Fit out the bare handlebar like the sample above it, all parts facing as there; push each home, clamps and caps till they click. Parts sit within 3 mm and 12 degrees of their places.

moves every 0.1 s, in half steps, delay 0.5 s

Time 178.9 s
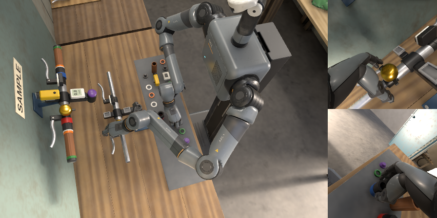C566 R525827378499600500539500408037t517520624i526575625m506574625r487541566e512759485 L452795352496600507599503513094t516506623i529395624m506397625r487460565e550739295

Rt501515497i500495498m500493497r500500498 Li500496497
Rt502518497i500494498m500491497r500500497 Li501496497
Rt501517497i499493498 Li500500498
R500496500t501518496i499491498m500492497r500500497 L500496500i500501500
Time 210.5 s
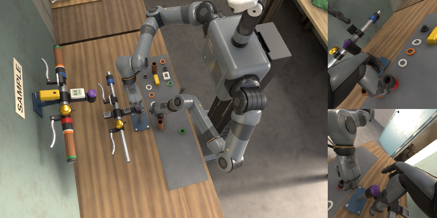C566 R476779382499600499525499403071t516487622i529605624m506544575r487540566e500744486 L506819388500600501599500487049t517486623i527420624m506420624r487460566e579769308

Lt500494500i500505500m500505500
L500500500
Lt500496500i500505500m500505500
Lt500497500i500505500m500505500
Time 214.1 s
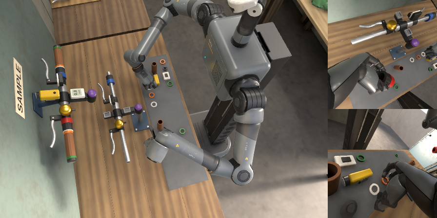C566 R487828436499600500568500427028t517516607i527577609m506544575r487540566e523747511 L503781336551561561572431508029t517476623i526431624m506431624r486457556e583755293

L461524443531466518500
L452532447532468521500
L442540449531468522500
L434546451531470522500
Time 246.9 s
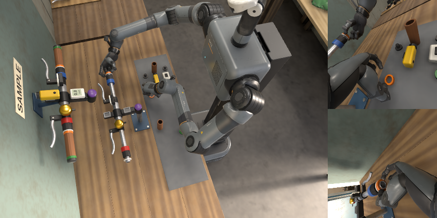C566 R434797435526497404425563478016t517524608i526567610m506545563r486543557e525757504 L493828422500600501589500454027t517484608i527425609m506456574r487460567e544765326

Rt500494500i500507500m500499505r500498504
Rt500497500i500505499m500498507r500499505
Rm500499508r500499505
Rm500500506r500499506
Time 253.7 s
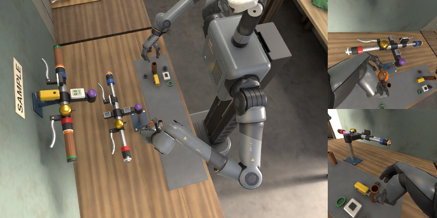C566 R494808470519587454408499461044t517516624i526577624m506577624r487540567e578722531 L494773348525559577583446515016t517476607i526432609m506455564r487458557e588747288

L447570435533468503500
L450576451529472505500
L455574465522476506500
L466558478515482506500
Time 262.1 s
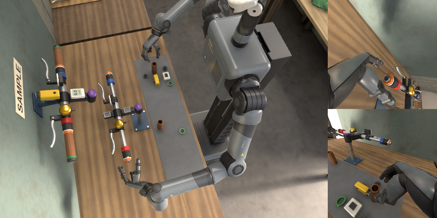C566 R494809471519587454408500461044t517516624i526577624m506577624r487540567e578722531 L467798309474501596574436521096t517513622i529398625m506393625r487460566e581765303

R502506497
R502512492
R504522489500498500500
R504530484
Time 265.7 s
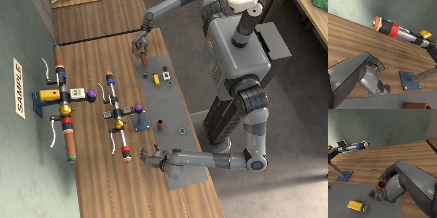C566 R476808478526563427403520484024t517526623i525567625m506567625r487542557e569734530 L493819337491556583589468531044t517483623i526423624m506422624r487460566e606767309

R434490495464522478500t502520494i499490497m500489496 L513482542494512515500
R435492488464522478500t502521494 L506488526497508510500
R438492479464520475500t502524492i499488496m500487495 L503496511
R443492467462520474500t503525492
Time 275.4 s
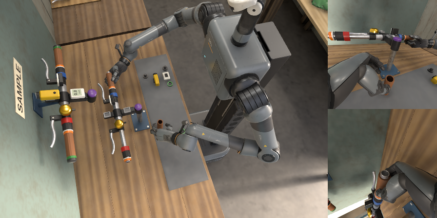C566 R437797424490470405430570486022t519527623i525565624m506566623r486543556e538763506 L506811364490571570599500513044t517484623i526423624m506423624r487460567e622766317

R511496460
hold
hold
R510496466
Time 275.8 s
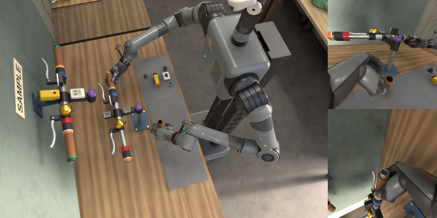C566 R437797424489470405430570486022t520527623i525565624m506565623r486543556e538763505 L506811364491571570599500513044t517484623i526423624m506423624r487460567e622766317

R508496474
R505496480e492498498
R503496486
R503496490
R503496495
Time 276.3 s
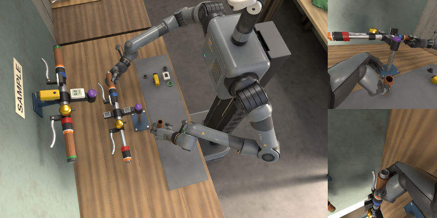C566 R437797424489470405430570486022t520527623i525565624m506565623r486543556e538763505 L506811364491571570599500513044t517484623i526423624m506423624r487460567e622765317

R502496497 L499502497
hold
R503498495 L500500500
hold
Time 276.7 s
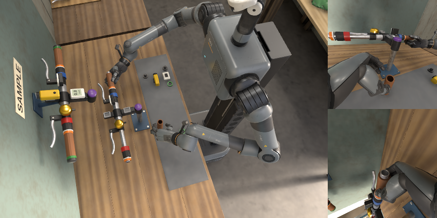C566 R437797424490470405430570485022t519527623i525565624m506566623r486543556e537762506 L506811363490571570599500514044t517484623i526423624m506423624r487460567e623765317

R502498497 L500500500
hold
hold
Rt506541481i498480493m500480491 L500504504
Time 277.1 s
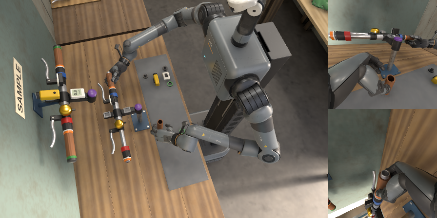C566 R437797424491470405430570485022t517527623i525565624m506566624r486543556e537762506 L506811363490571570599500514044t517484623i526423624m506423624r487460567e623766317

Rt502515496i499493498m500493498 L499510511
R502498497t500499500i500501500m500501500 L499516518
Rt500499500 L499522522
R500498496t500498500i500501500m500502500 L499522522502502501500
Ri500501500m500502500 L498520520
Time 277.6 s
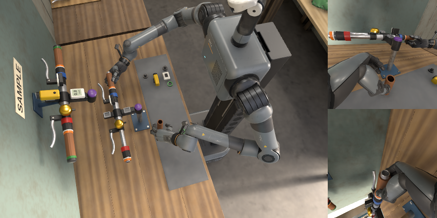C566 R437797424491470405430570484022t517527623i525565624m506566624r486543556e537762506 L506812363490571570599500514044t517484623i526423624m506423624r487460567e623766317

Rt500494499i500505500m500505500r500499502 L499514511500500500500
R501500498t499488499i501512499m500512500r500499505 L499506506t500497500i500502500m500503500
Rt499491500i501511500r500499505 Lt500495500i500505500m500505500
Rt500496500i501505500m500506500r500499505 L502500501t500495500
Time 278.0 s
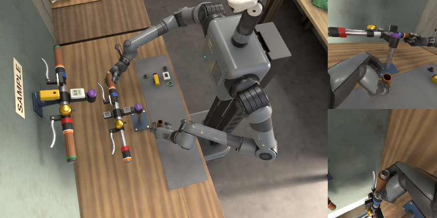C566 R437797424491470405431570484027t517525624i525568625m506568624r486543556e537762506 L505815368490570570599500513044t517484623i526423624m506423624r487460567e622768320

Ri500499501m500499501r500499505 Lt500496500i500505500m500505500
Rt500502500i500498500r500499505 Lt500496500i500504500m500505500
Lt500496500i500504500m500505500
Rm500499500 Lt500496500i500504500m500505500
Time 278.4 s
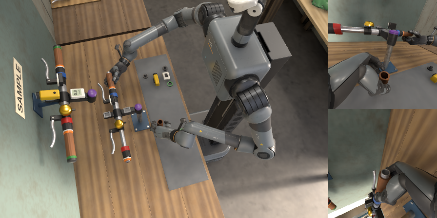C566 R437796423491470405430570484042t517517623i526576624m506576624r487542559e537763505 L505818370491570571599500513042t517483623i526424625m506424624r487460567e620770322

Lt500496500i500504500m500501500
Lt500501500i500502500m500499500
Lt501491498i500503499m500504498r500500499
Lt502481495i499508498m500510497r500500497
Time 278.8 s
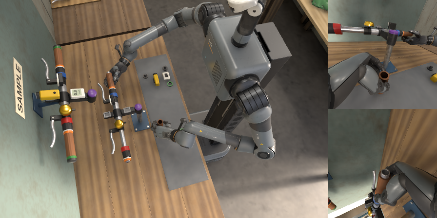C566 R437797423491470405430570484045t517516623i526577625m506578625r487541565e537763505 L505818370491570571599500513031t517477624i526430624m506431624r487460567e621770322

Lt502480495m500510497
Lt501482495m500508497r500500497
R502504504 L500496500i499509498m500509497r500500497
R508508507 L500490500r500500497
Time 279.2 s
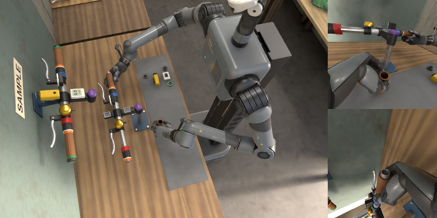C566 R437797423491470405430570484045t517516623i526577624m506577625r487541566e537763505 L505818370491570571599500513029t517477624i525432625m506431625r487460567e621770322

R518518508501498498500 L499482493501498498500r500500497
R530526508505496498500 L501476482504494498500
R543530501514492496500i500499500 L500476459512486495500r500500497
R554530489521486496500 L499480433517480494500
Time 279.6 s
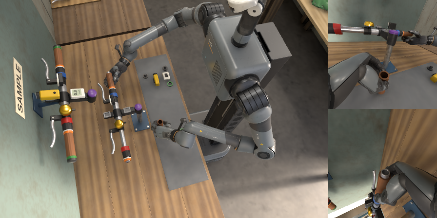C566 R437797424491470405430570484045t517516623i526577624m506577625r487541566e537763505 L505818370491570571599500513025t517474623i525432625m506433624r487460564e621770322

R560526475532476495500 L498486407524472491500
R564522465539470497500 L498494391528466486500r500499498
R561516466540466502500 L497500383532464484500
R562512471540464507500e442420522 L495500384535466483500e504484481
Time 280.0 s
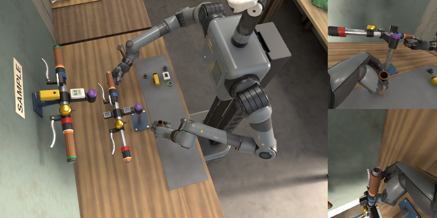C566 R442802425493473404432571485045t517516623i526577624m506577625r487541566e540763506 L505814367489569572599498516025t516474623i525432625m506433624r487460560e622769322

R562508480540464511500e449424517 L489498390535466483500r500498499e496492486
R560506488538466515500e466442511 L485498397536466486500e491498488
R561506491536466518500 L483496401537468487500e484504491
R560504492532468521500 L483496405539468488500e480508495
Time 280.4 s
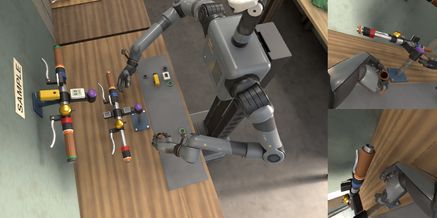C566 R457808419511498401436576491044t517516623i526577625m506577625r487541566e536752514 L504811346477555580592485537025t516474623i525432625m506433624r487459558e626763316

R559504497530470524500 L477496411540468490500e474512497
R559504501529472526500 L472496415543470492500t503482495i499510497m500510496e468516496
R561504507529474526500 L469494425544472495500t503480494i499511497m500511496
R561502510530474528500 L466492435544474495500t503479494
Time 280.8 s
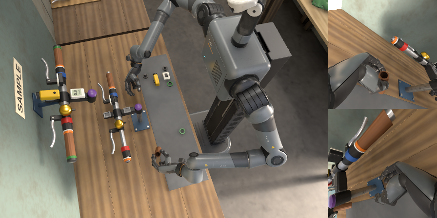C566 R471811416535528411430572495044t517516623i526577625m506577625r487541566e526737518 L501810322461535585577462551025t516474623i525432625m506433624r486457556e625761313

R563504515531476531500 L462492446544476495500t503476493i499512497m500512496
R565508519531476531500 L458490456543478497500t503475492i499513496
R567510524531476531500 L453484469543482497500
R564512529530476533500 L448478482543486497500
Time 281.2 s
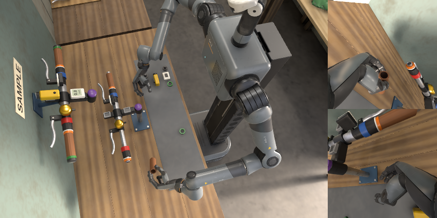C566 R485813416545555429420559494044t517516623i526577625m506577625r487541566e527733520 L495808302443511581562440551025t517474623i525432625m506433624r486457556e619764311

R563514536529474535500 L447474495542488499500
R560518541529474535500 L450474506538490498500
R557522546527474534500 L463478509527492497500t502478494i499511497m500511496
R550524549526474535500e536490514 L477484508517496498500t502483496i499509498m500509497
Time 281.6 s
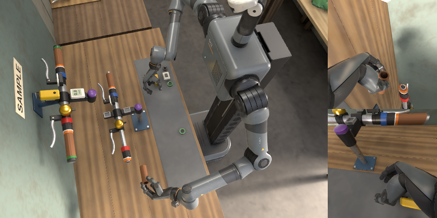C566 R499815421540579454409541490044t517516623i526576625m506577625r487541566e534734523 L486805290430486570552423537025t517474623i525433624m506433624r486457556e610767311

R542522547523474532500e530486512 L490492506509498500500
R535520540517476526500 Lt502483495
R523516529511484518500 Lt502482495
R512508519506490510500 L500500500
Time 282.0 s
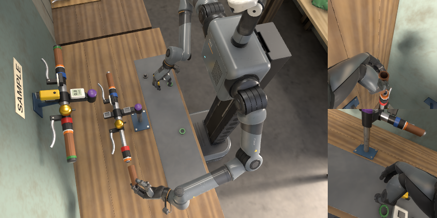C566 R512819430523595480404519479044t517516623i526576625m506577625r487541566e543735526 L474799289424467556549414516024t517474623i525433624m506433624r486457556e601769310

R504504509503496506500 L499500502
R501502503
hold
hold
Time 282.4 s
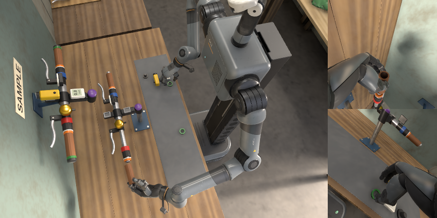C566 R520824440504600497407502464044t517516623i526576625m506577625r487541566e551733529 L472797290423464553549414512025t517474624i525432625m506433625r486457556e599770310

hold
hold
L498498503498500499500
L498498508497500498500
R502500501 L500498509496502500500
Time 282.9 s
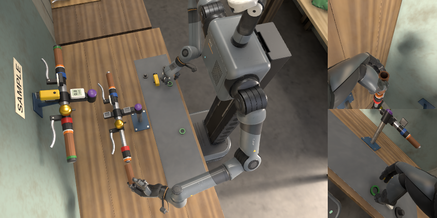C566 R521825442500600499408499461044t517516623i526576625m506577625r487541566e552732529 L472797290423464553549414512025t517474624i525432625m506433625r486457556e599770310

L499500511496502500500
L499500511
L499500511
L498500512
L497500514t502481494i499510497
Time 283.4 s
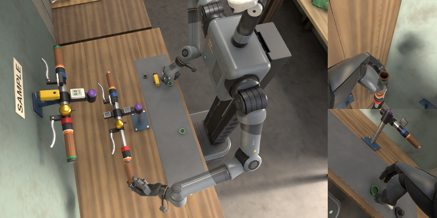C566 R521825442500600499408499461044t517516623i526576625m506577625r487541566e552732529 L472797291423466554548413514025t517474624i525432625m506433625r486457556e600769309

L496498519t501479494i499511497m500511496
L500498500t501475492i499513496m500512495
Lt501476492i499514496
hold
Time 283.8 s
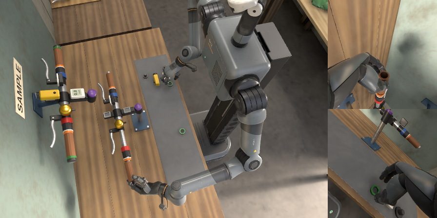C566 R521825442500600499408499461044t517516623i526576625m506577625r487541566e552732529 L472797293423467555548414515025t517474624i525432625m506433625r486457556e600769310

hold
L500500504500500500500
hold
L501498503
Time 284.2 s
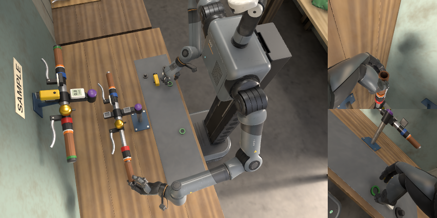C566 R521825442500600500408499461044t517516623i526576625m506577625r487541566e552732529 L472798293423467555548414515024t517474623i525432624m506433624r486457556e600769310

hold
L500500500
L503500495
L504498493
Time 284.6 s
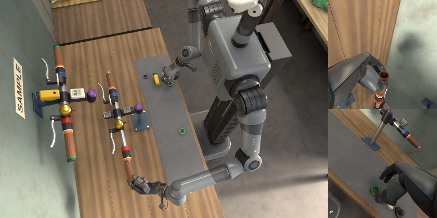C566 R521825442500600500408499461044t517516623i526576625m506577625r487541566e552732529 L472798293423467555548414515024t517474623i525432624m506433624r486457556e600769310

L504500493
L501500494
hold
hold
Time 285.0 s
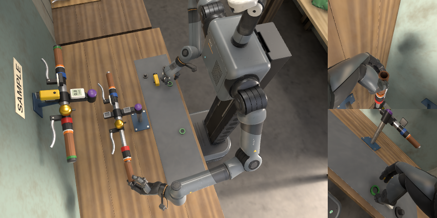C566 R521825442500600499408499461044t517516623i526576625m506577625r487541566e552732529 L472797293423467555548414515024t517474623i525432624m506433624r486457556e600769310

hold
L496506495502512501500
L491512492506524501500
L484514496512522502500
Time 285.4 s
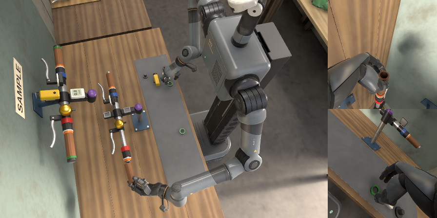C566 R521825442500600499408499461044t517516623i526576625m506577625r487541566e552732529 L472797292423467555548414515024t517474623i525433624m506433624r486457556e600769309

L480514503514518503500
L487508506
L496500507
L503498506
L504496505
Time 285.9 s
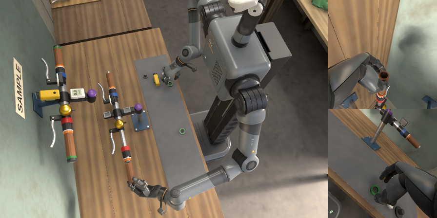C566 R521825442500600499408499461044t517516623i526576625m506577625r487541566e552732529 L472799291429465561550414509024t517474623i525433624m506433624r486457556e594769308

hold
L502498501
L503496502
hold
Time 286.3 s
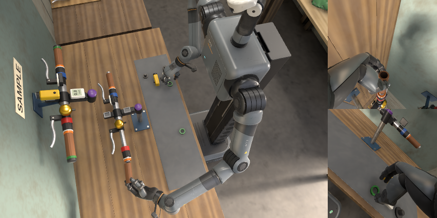C566 R521825442500600499408500461044t517516623i526576625m506577625r487541566e552732529 L469800292434460564551414499024t517474623i525433624m506433624r486457556e587770308

L505494503496496500500
L507492504492492498500
L509492505490490497500
L509492505489488499500
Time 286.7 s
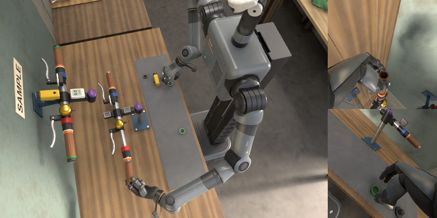C566 R521825442500600499408499461044t517516623i526576625m506577625r487541566e552732529 L469800292434460564551414499024t517474623i525433624m506433624r486457556e588770308

L508490507489490499500
L505492507492492498500
L502496505496494500500
hold
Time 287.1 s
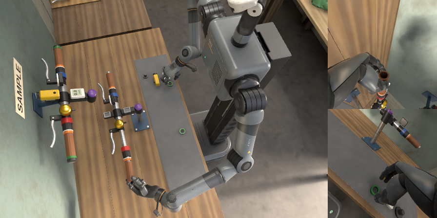C566 R521825442500600499408499461044t517516623i526576625m506577625r487541566e552732529 L470799293432463563551414504024t517474623i525433624m506433624r486457556e592770308

L497500501
hold
L500500500
hold
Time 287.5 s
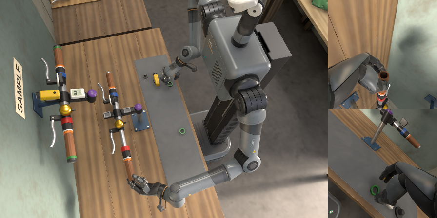C566 R521825442500600499408499461044t517516623i526576625m506577625r487541566e552732529 L472797294426469560548414514024t517474623i525433624m506433624r486457556e599769308

hold
hold
hold
L499500502
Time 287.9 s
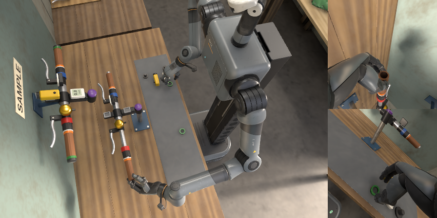C566 R521825442500600499408499461044t517516623i526576625m506577625r487541566e552732529 L472797294426469560548414515024t517474623i525433624m506433624r486457556e599769309

L500500504
L498498508
L498500508501498498500
L498500508
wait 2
L495500520t503470489i499516495m500515494
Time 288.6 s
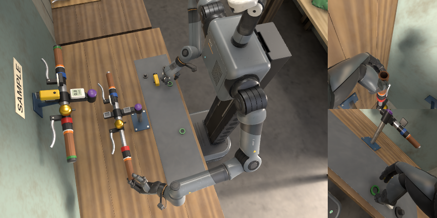C566 R521825442500600499408499461044t517516623i526576625m506577625r487541566e552732529 L472797295426469560548414515024t517474623i525433624m506433624r486457556e599769309

L490500538t506455477i498524490m500523489r500500501
L483498566t506451472i498528488m500525487
L477494581t507450472i498529488m500527487e502504505
L482498572499500502500t506455477i498526490m500524489r500500499e501502503
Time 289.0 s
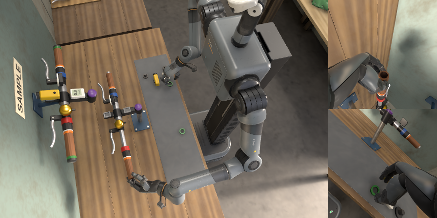C566 R521825442500600499408499461044t517516623i526576625m506577625r487541566e552732529 L471797296425469559548413515024t517474623i525433624m506433624r486457556e600769309

L486500557t506461482i498522492m500521491e500502504
L491500541t506463484i498521493m500520492
L493500528
L496498523
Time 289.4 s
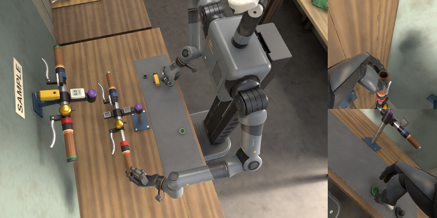C566 R521825442500600500408499461044t517516623i526576625m506577625r487541566e552732529 L469797305425469559548413515023t516473623i525433624m506433624r486457557e601770310

L494498527t505460482i498523492m500521491
L492498535t506456478i498526490m500524489
L490498542t506452473i498528488m500526487
L491498543t507450470m500527486
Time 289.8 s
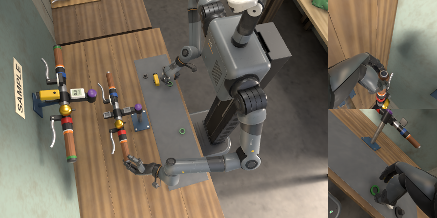C566 R521825442500600499408499461044t517516623i526576625m506577625r487541566e553732529 L466797317426469559548414515023t516473623i525433624m506433624r486457556e600770311

R500502509 L490498545m500526487
L489498544501506498500
R498502512 L490498538
L496498516
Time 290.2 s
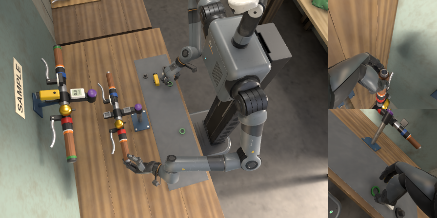C566 R521825441500600500408500461044t517516623i526576625m506577625r487541566e552732529 L465797318425469558548414516023t518473623i525432625m506434624r486457556e601770311

L501498498
L503498490
R500500500 L504498484
R499500497 L504500484502498501500t506452473i498527490m500526488
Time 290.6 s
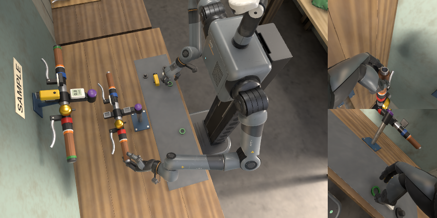C566 R522825442500600500408499461044t517516623i526576625m506577625r487541566e552732529 L465797321425469559548414516023t519472623i525433624m506434624r486457556e600771312

L503500490
R499500497 L503500495t507450470i498528488m500527486
L502500497t508450470
Lt506460482i498522492m500521491
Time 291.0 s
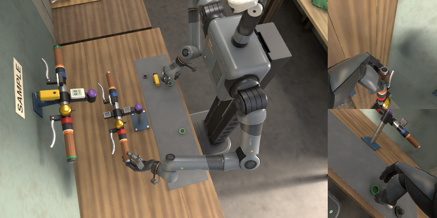C566 R521825443500600499408499462044t517516623i526576625m506577625r487541566e553732530 L465797320426469560548414515023t518472623i525433624m506433624r486457556e600770311

R500506500 Lt502485496i499508498m500508498
R500514500 L502500501t500501500i500499500m500499500
R500524500 Li500499500
R501532498502498501500 L499498502t499501500i500498500m500498500
